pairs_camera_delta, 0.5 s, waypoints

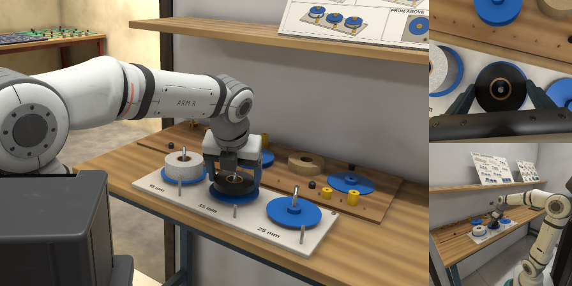R 43 76 851, 8 69 72, 97 12 -23, 88. Base. Camera 438, 3 -92 -38

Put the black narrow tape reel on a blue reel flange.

position x=+0 y=+3 z=+1 rotation rx=-0.9 ry=+0.0 rz=+0.1 grip=-11 | base forward=+0 left=+0 turn_left=+0.0
